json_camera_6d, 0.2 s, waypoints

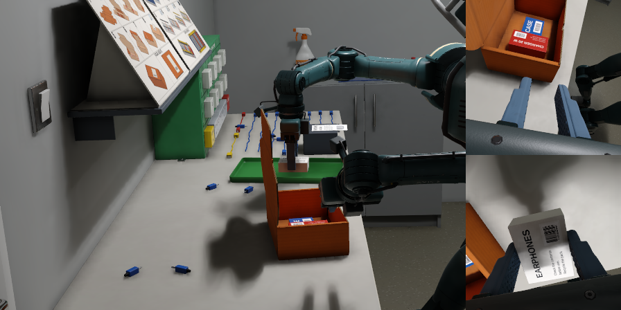R 155 17 1908, 5 96 28, 17 -28 94, 54. L 218 101 1467, -3 34 94, 100 -7 5, 29. Base. Camera 667, -6 -96 -28
{"right": {"position": [0.155, 0.017, 1.908], "rotation": [-0.985, 0.002, 0.175, 0.167, -0.285, 0.944], "gripper": 0.054}, "left": {"position": [0.218, 0.101, 1.467], "rotation": [-0.080, -0.936, 0.341, 0.996, -0.067, 0.052], "gripper": 0.029}, "base": [0.000, 0.000, 0.000]}

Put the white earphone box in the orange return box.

{"right": {"position": [0.163, 0.032, 1.855], "rotation": [-0.994, 0.024, 0.110, 0.099, -0.279, 0.955], "gripper": 0.051}, "left": {"position": [0.218, 0.100, 1.467], "rotation": [-0.080, -0.937, 0.341, 0.996, -0.066, 0.052], "gripper": 0.029}, "base": [0.000, 0.000, 0.000]}
